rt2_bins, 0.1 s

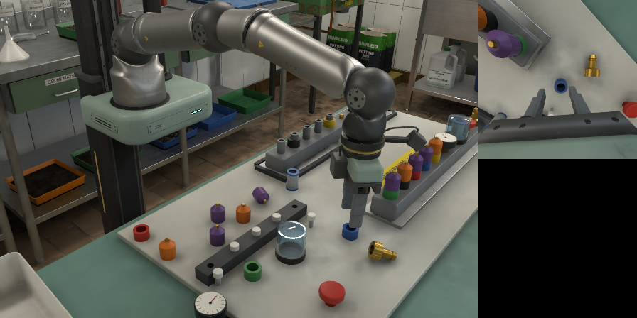R 761 -82 60, -1 0 -100, 71 -71 -1, 45. Camera 1079 -722 542, -59 65 -48, 74 68 0

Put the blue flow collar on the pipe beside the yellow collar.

0 129 128 127 128 128 128 152
